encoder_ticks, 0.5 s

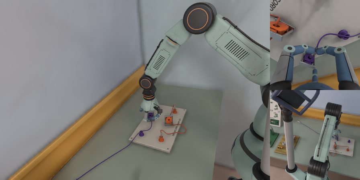R joints -23 37 103 -9 32 -22, 451 190 851, 3 -2 -100, 62 79 0, 63, tips 0 -9 130, 5 9 131, -86 49 135. Torso joints 283. Base. Camera -137 689 1460, 72 -51 -47, -62 -78 -10
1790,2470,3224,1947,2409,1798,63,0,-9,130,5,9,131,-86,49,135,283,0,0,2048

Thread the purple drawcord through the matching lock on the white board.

1806,2479,3203,1951,2420,1778,48,0,-3,126,0,-1,124,-88,50,133,283,0,0,2048
